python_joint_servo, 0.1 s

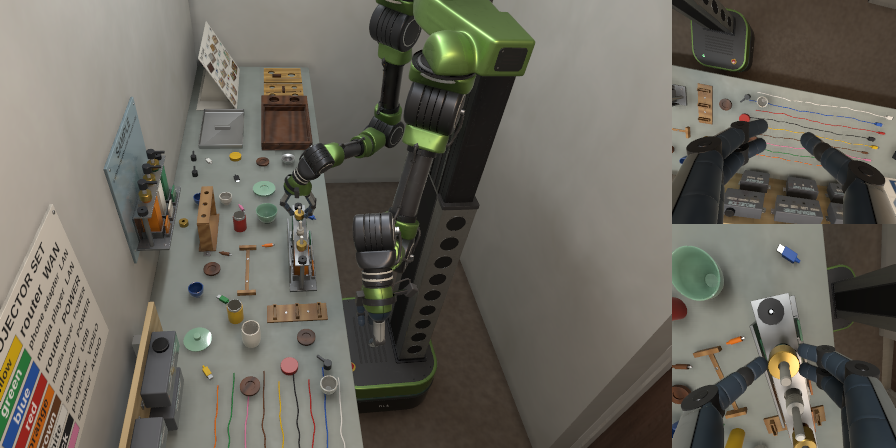R joints -41 -11 115 -27 -79 -132, 368 -30 164, -6 0 -100, -99 14 6, 32, tips 0 -26 144, 12 23 146, -12 23 146. L joints 60 18 128 -23 -110 -160, 265 617 415, 0 0 -100, -9 100 0, 36, tips 0 27 145, 12 -26 147, -12 -26 147. Torso joints 829. Base. Camera 465 1187 1288, -13 -71 -69, -99 12 7
right.servo_j([-0.712, -0.197, 2.010, -0.478, -1.386, -2.306])
right.gripper.move(0.032)
right.move_thumb(0.000, -0.026, 0.144)
right.move_index(0.012, 0.023, 0.146)
right.move_middle(-0.012, 0.023, 0.146)
left.servo_j([1.041, 0.317, 2.231, -0.407, -1.918, -2.789])
left.gripper.move(0.036)
left.move_thumb(0.000, 0.027, 0.145)
left.move_index(0.012, -0.026, 0.147)
left.move_middle(-0.012, -0.026, 0.147)
torso.move(0.829)
base.move(0.000, 0.000, 0.000)

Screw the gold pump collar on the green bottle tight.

right.servo_j([-0.636, -0.249, 2.053, -0.192, -1.173, -2.837])
right.gripper.move(0.027)
right.move_thumb(0.000, -0.024, 0.145)
right.move_index(0.012, 0.020, 0.147)
right.move_middle(-0.012, 0.019, 0.147)
left.servo_j([1.041, 0.318, 2.230, -0.407, -1.917, -2.789])
left.move_middle(-0.012, -0.026, 0.146)
